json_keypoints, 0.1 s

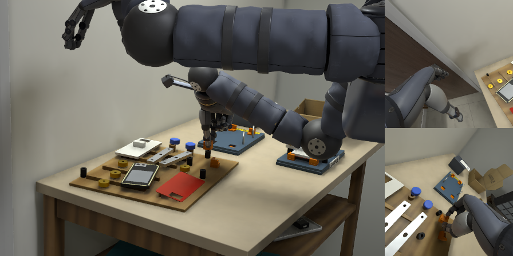R 482 -397 66, -3 -2 -100, -9 -100 3, 7, tips 15 31 124, 16 61 125, 7 44 65, -10 41 57, -21 40 52. L 611 -2 358, 0 0 -100, -100 0 0, 96, tips 15 12 123, 21 -106 124, 4 -106 125, -13 -107 122, -28 -104 102. Base. Camera 72 1142 578, 28 -92 -29, -95 -30 6
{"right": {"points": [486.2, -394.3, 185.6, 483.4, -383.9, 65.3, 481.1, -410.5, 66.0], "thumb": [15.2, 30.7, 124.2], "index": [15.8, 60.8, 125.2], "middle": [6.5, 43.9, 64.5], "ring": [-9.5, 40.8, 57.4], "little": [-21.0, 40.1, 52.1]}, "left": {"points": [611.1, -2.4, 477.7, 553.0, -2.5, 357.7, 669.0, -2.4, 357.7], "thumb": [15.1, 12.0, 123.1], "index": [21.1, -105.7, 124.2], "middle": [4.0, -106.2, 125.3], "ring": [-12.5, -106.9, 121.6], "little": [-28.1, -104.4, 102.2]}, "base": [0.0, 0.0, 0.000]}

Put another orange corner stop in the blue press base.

{"right": {"points": [479.6, -440.7, 194.3, 470.9, -438.0, 74.3, 468.6, -457.8, 75.6], "thumb": [16.1, 41.7, 121.3], "index": [17.3, 50.8, 122.2], "middle": [6.5, 43.9, 63.8], "ring": [-10.5, 41.6, 56.7], "little": [-20.8, 40.5, 51.7]}, "left": {"points": [611.0, -3.4, 477.5, 552.9, -3.4, 357.5, 668.9, -3.4, 357.4]}}
